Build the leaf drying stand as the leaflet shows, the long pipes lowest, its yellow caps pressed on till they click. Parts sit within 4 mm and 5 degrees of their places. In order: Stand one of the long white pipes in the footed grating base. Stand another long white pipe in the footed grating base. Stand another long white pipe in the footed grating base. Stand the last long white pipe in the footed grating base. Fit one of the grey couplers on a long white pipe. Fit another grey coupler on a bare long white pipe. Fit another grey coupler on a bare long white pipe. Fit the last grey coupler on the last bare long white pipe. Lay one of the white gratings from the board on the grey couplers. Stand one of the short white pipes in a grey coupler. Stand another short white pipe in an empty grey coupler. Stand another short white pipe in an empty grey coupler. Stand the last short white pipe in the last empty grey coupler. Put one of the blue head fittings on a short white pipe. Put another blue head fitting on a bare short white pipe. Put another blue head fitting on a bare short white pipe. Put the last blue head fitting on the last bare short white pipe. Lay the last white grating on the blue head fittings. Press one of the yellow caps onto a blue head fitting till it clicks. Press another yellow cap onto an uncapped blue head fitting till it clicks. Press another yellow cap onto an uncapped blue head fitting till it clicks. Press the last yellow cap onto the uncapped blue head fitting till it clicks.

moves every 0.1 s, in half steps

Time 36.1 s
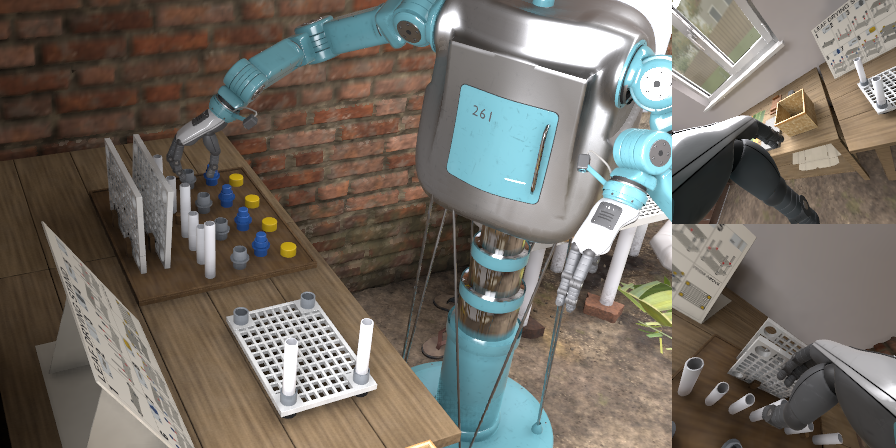C532 R444711635501600500401501484041t516519624i521574626m504574626e506658702 L610681511500600500559500581096t515512623i521394624m504394625e681678537

R447544565502518501500
R467540541501510503500
R483530518
R494518506
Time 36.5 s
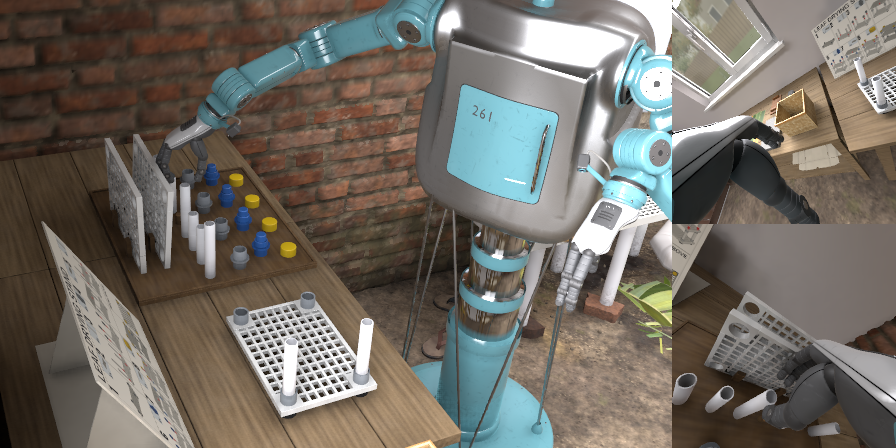C532 R438718643500600500400500490041t516519624i521574626m504574626e509661702 L610681511500600500559500581096t515512623i521394624m504394625e681678537

hold
hold
hold
R501514498t499506500i500493500m500495500
R501530498
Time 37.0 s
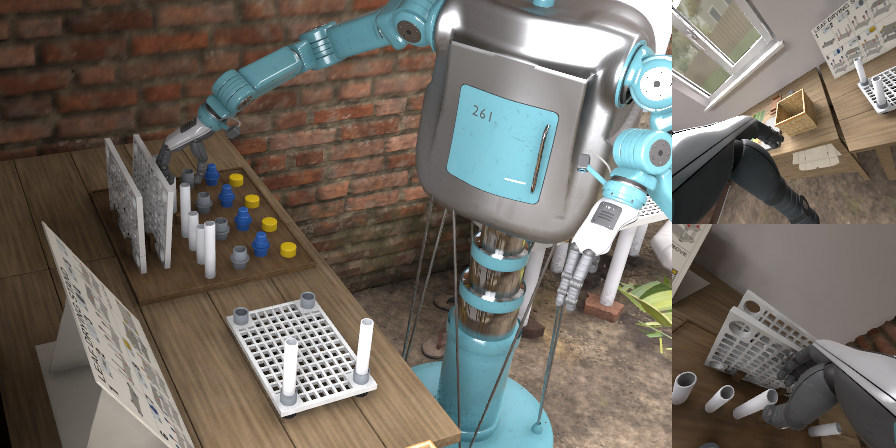C532 R438720643500600500400500490038t515520625i521573626m504573626e509662702 L610681511500600500559500581096t515512623i521394624m504394625e681678537

R500550500t500506500i500493500m500495500
R500562500t500505500i500493500m500494500
R502556501t500504500i500493500m500495500
R500538500500500500500t500504500i500493500m500494500
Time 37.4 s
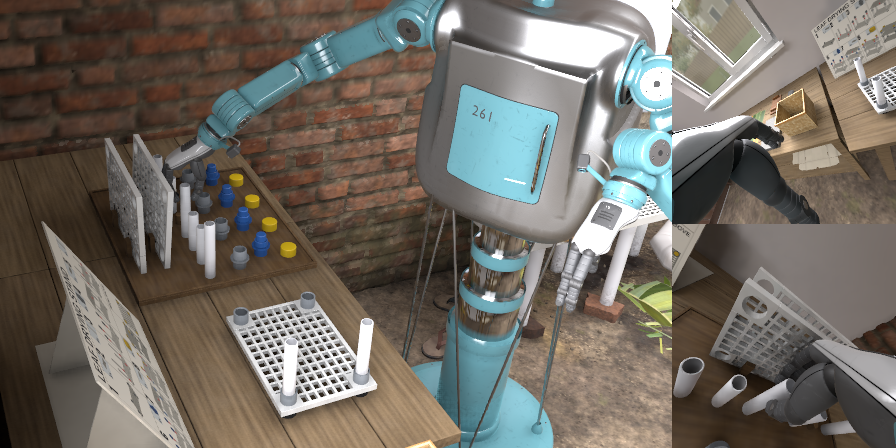C532 R438731643500600500400500490022t515527625i521563626m504566626e511667699 L610681511500600500559500581096t515512623i521394624m504394625e681678537

R500520500t500505500i500493500m500494500
Rt500505500i500493500m500494500
Rt500500499i500494500m500494500
Rt500504499i499496498m500499499
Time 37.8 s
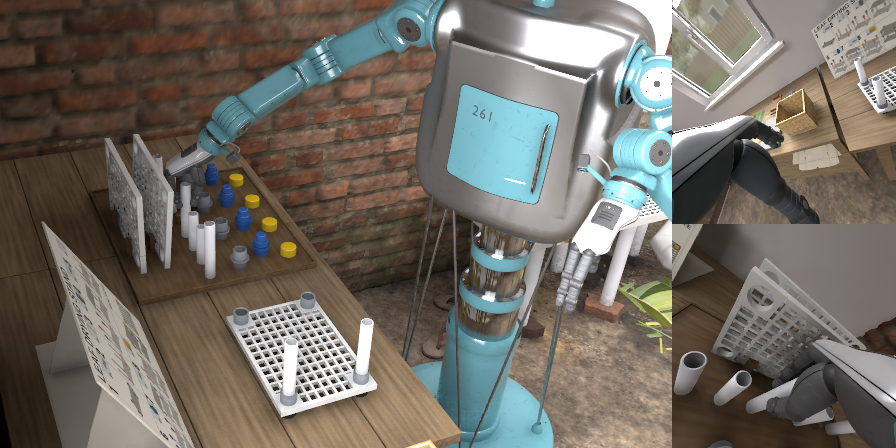C532 R438733643500600500400500490015t515529625i522557627m504560626e511668698 L610681511500600500559500581096t515512623i521394624m504394625e681678537

Rt501509497i499495497m500499498
Rt501512497
Ri500495498m500498499
R500492500t501509498i500494498
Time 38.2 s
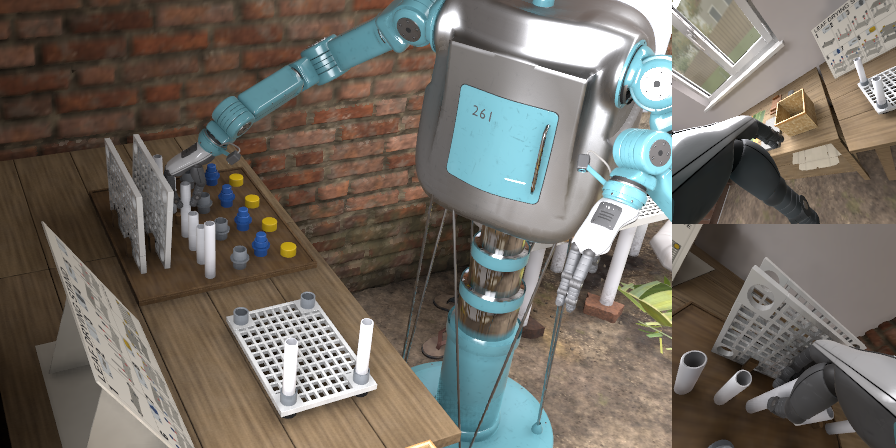C532 R438733643500600500400500490013t515531624i521557626m504561625e511668698 L610681511500600500559500581096t515512623i521394624m504394625e681678537

R500478500
R501452498500498500500e489470517
R502422496500494500500
R511402488501488503500
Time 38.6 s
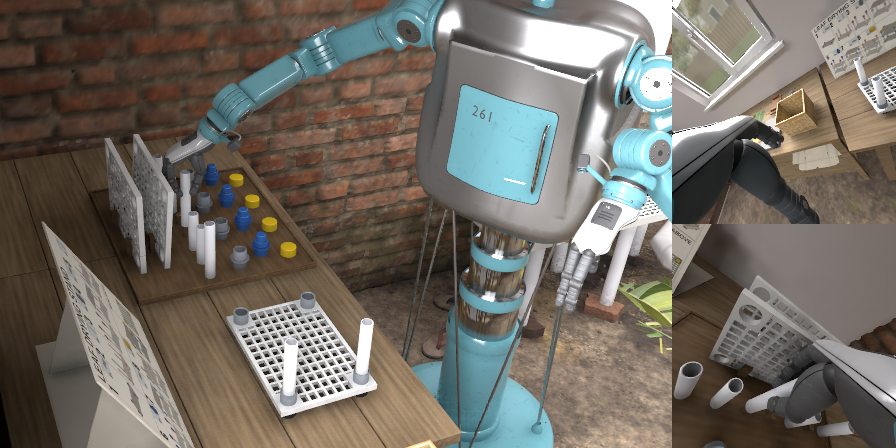C532 R438724643500600500401500488013t515531624i522557626m504561625e509663701 L610681511500600500559500581096t515512623i521394624m504394625e681678537

R529398475499482506500
R551406455499476511500
R572424436499470515500
R587444422495466518500e511500510
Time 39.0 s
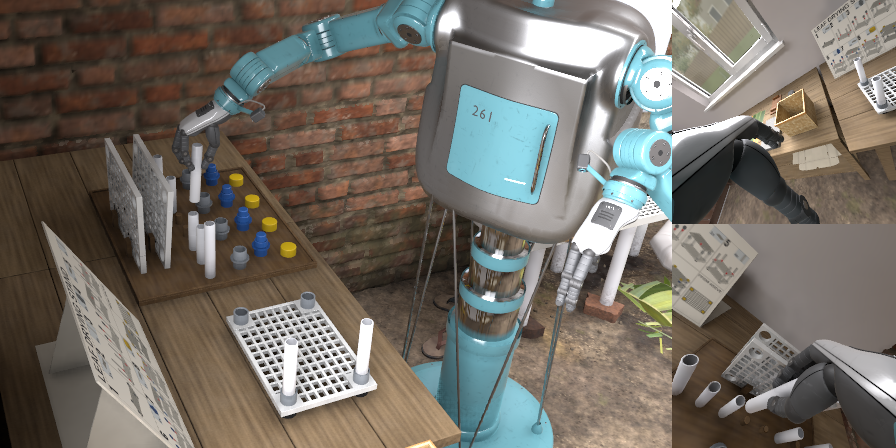C532 R448704634492600499404492472013t515531624i522557626m504561625e511658706 L610681511500600500559500581096t515512623i521394624m504394625e681678537

R596464413493462517500e504502502
R600480410495462513500e489500490
R597490407496460507500
R598502405500460500500
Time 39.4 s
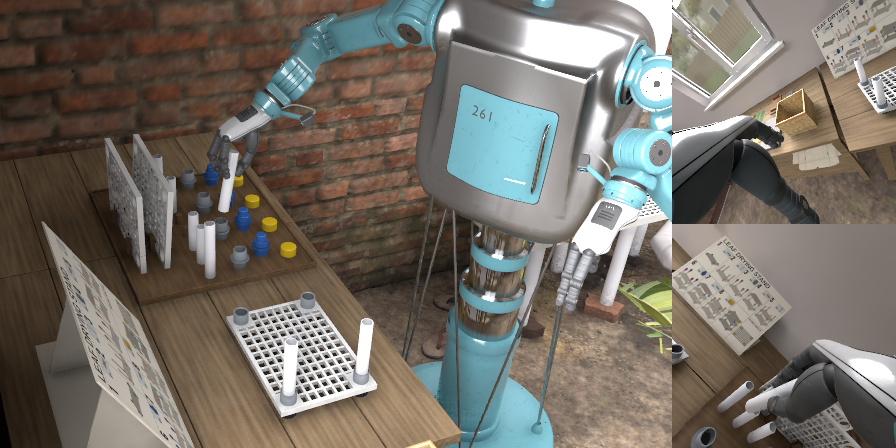C532 R468699614483598492417481447013t515531624i522557626m504561625e509658704 L610681511500600500559500581096t515512623i521394624m504394625e681678537

R597510407506460494500
R595516410510462489500
R595522415514464487500
R595530415515466485500
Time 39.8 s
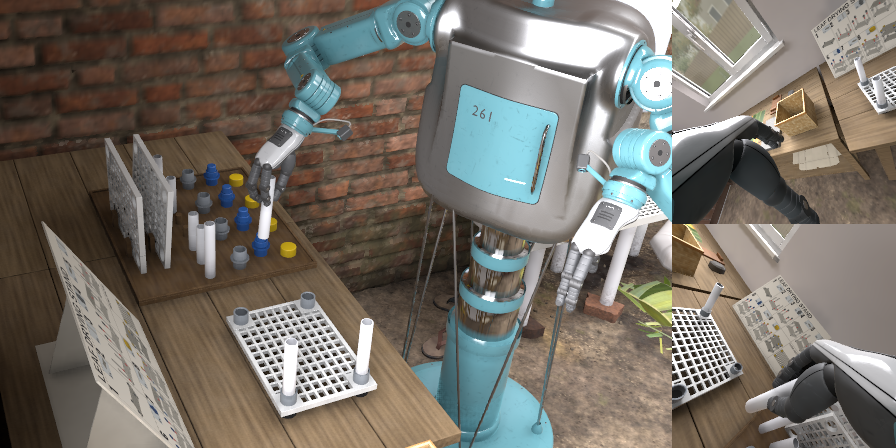C532 R488702595490599495434490426013t515531624i522557626m504561625e500664689 L610681511500600500559500581096t515512623i521394624m504394625e681678537

R594542416516468486500
R583556429515472490500
R561570449508476493500
R536570470504484497500
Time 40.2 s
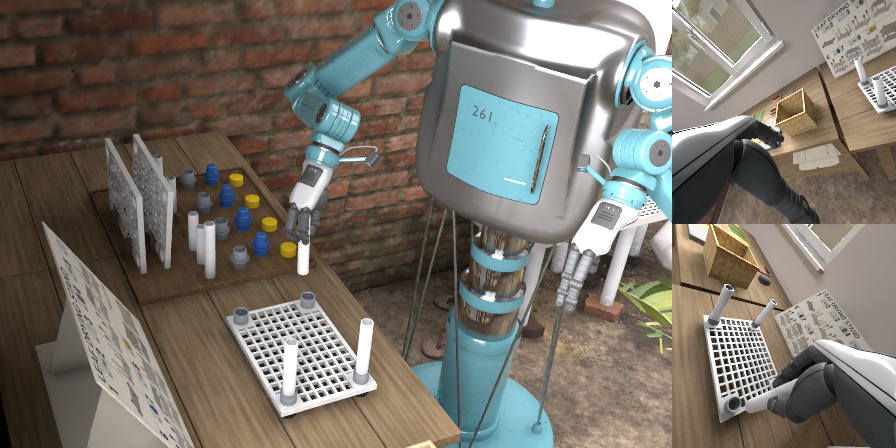C532 R505713581498600504450503413013t515531624i522557626m504561625e504678671 L610681511500600500559500581096t515512623i521394624m504394625e681678537

R518554487501492498500
R507534495
R501516498
hold
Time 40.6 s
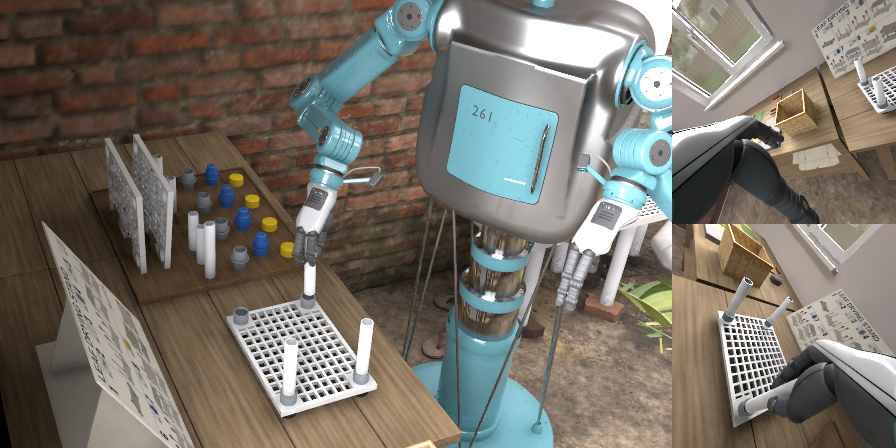C532 R508722579498600505453503412013t515531624i522557626m504561625e507681670 L610681511500600500559500581096t515512623i521394624m504394625e681678537

hold
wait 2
R500500500499500502500
R499504502
R499508502497500501500
